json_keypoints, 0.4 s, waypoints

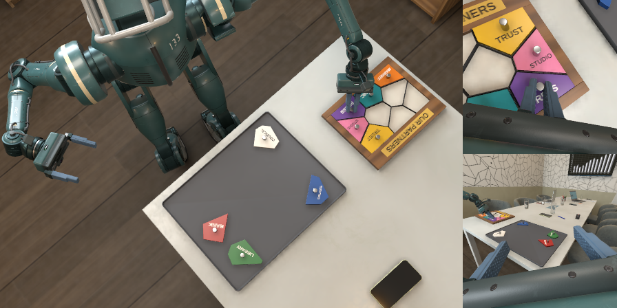R 263 -321 1025, 68 73 -7, 71 -64 28, 110. L 426 499 788, 49 -28 -83, -50 -87 0, 13. Base. Camera 829 -30 2271, -29 7 -95, 46 88 -8
{"right": {"points": [181.0, -408.7, 1033.5, 216.2, -279.6, 1006.9, 309.2, -362.9, 1043.3]}, "left": {"points": [367.6, 532.1, 887.3, 417.8, 484.6, 787.8, 434.1, 513.0, 787.9]}, "base": [0.0, 0.0, 0.000]}

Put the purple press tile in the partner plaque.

{"right": {"points": [181.1, -408.7, 1033.4, 216.3, -279.6, 1006.9, 309.2, -362.9, 1043.3]}, "left": {"points": [367.5, 532.1, 886.2, 419.3, 487.2, 786.8, 432.6, 510.4, 786.9]}, "base": [0.0, 0.1, 0.000]}
